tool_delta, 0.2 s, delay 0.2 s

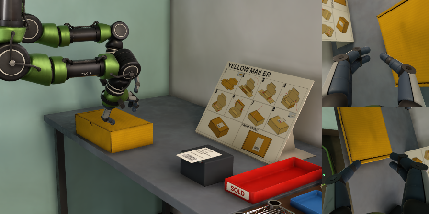R -128 461 1587, 14 69 71, 78 -52 35, 65, tips 0 -42 145, 12 40 146, -12 40 147. L -112 436 1803, 51 80 -32, -86 46 -23, 21, tips 0 19 144, 12 -20 146, -12 -19 146. Base. Camera 1398, 0 27 96, 100 0 0

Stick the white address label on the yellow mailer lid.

R420516466490504497501t500500500m500500500 L495518487505472427508t500505501i500498501m500497501 B500500500
